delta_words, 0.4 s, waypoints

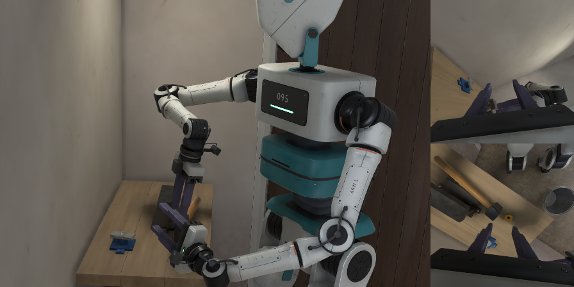R -82 663 1555, -17 98 3, 39 10 -91, 56. L -123 624 1399, -59 -20 78, 28 -96 -3, 60. Base. Camera 1533, 1 28 96, 100 -4 0

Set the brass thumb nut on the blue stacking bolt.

R down 54 near 13 tipaway 1 ccw 25 tipright 7 L right 0 B500500500
